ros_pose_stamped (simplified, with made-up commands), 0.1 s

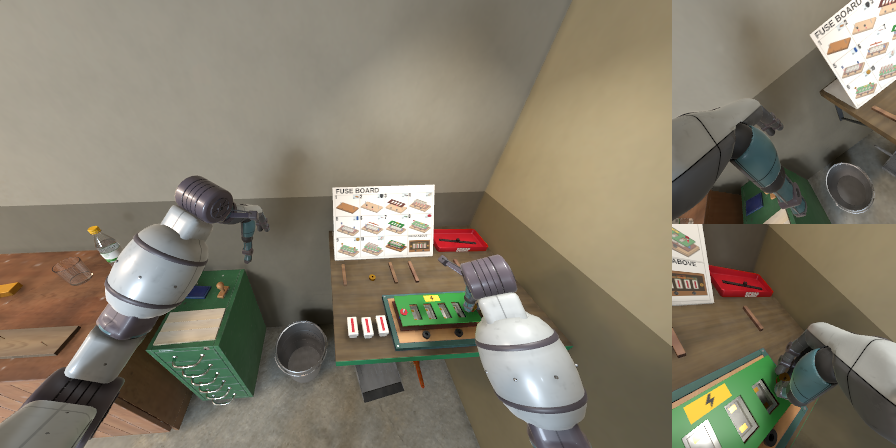R 565 -375 77, 0 0 -100, 58 -81 0, 12, tips 22 43 153, 34 74 154, 8 77 155. L 650 298 210, 0 0 -100, -100 0 0, 119, tips 21 13 152, 30 -130 154, 6 -130 154. Base. Camera 142 6 683, 79 6 -61, 8 -100 0
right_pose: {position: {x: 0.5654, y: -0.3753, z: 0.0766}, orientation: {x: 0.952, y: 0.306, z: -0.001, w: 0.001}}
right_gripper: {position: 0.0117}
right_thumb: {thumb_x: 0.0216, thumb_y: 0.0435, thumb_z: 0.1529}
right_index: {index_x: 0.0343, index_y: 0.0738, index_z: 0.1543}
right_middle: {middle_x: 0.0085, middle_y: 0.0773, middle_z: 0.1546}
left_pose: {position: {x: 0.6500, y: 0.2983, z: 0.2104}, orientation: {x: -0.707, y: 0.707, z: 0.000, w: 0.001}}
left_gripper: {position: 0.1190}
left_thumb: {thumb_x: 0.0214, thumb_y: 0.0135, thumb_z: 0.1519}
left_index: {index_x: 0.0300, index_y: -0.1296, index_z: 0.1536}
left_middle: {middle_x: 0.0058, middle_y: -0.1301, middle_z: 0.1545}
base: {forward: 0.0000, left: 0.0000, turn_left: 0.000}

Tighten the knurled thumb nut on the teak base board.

right_pose: {position: {x: 0.5645, y: -0.3761, z: 0.0777}, orientation: {x: 0.952, y: 0.307, z: -0.004, w: 0.002}}
right_gripper: {position: 0.0004}
right_thumb: {thumb_x: 0.0225, thumb_y: 0.0584, thumb_z: 0.1479}
right_index: {index_x: 0.0322, index_y: 0.0668, index_z: 0.1513}
right_middle: {middle_x: 0.0084, middle_y: 0.0703, middle_z: 0.1516}
left_pose: {position: {x: 0.6492, y: 0.2985, z: 0.2103}, orientation: {x: -0.707, y: 0.707, z: 0.000, w: 0.001}}
base: {forward: 0.0000, left: 0.0001, turn_left: 0.000}
